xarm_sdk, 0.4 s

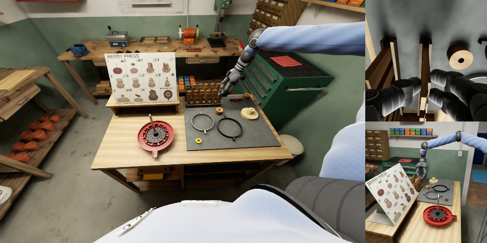R 791 -425 1001, 2 37 -93, -99 13 3, 9, tips 0 -17 178, 15 15 179, -15 14 179. Base. Head -10 50. Camera 132 -22 1541, 63 -11 -77, -18 -98 0
arm.set_servo_cartesian([791.4, -425.1, 1001.1, 177.9, 21.8, -98.0])
arm.set_gripper_position(49)
arm.move_thumb(0.0, -17.0, 177.6)
arm.move_index(15.2, 14.6, 178.6)
arm.move_middle(-15.2, 13.8, 179.3)
base.move(0.0, 0.0, 0.0)
head.move(-10.4, 49.8)

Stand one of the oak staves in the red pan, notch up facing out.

arm.set_servo_cartesian([791.9, -425.3, 1007.3, 177.9, 21.7, -98.0])
arm.set_gripper_position(0)
arm.move_thumb(0.0, -4.8, 172.0)
arm.move_index(15.2, 5.8, 175.1)
arm.move_middle(-15.2, 3.5, 174.3)
